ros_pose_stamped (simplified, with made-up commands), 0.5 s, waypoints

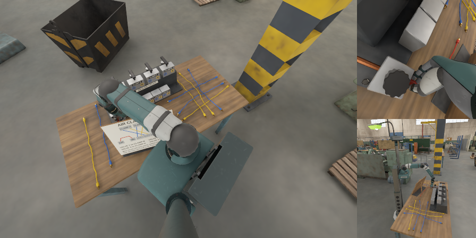R 630 55 881, 21 49 -85, -53 -67 -52, 9, tips 14 33 124, 22 56 126, 5 58 125. Base. Head -51 63. Camera -22 124 1811, 28 -35 -89, -78 -62 0
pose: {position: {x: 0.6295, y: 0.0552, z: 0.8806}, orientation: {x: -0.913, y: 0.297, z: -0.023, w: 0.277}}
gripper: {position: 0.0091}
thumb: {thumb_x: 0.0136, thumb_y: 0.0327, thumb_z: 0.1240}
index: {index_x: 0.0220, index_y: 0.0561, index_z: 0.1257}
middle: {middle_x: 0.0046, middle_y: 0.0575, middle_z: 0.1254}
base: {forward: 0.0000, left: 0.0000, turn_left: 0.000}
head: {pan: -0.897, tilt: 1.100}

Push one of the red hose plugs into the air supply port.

pose: {position: {x: 0.6437, y: 0.0545, z: 0.8833}, orientation: {x: -0.913, y: 0.296, z: -0.029, w: 0.278}}
gripper: {position: 0.0000}
thumb: {thumb_x: 0.0178, thumb_y: 0.0553, thumb_z: 0.1160}
index: {index_x: 0.0200, index_y: 0.0381, index_z: 0.1187}
middle: {middle_x: 0.0046, middle_y: 0.0485, middle_z: 0.1214}
base: {forward: 0.0001, left: 0.0000, turn_left: 0.000}
head: {pan: -0.896, tilt: 1.100}
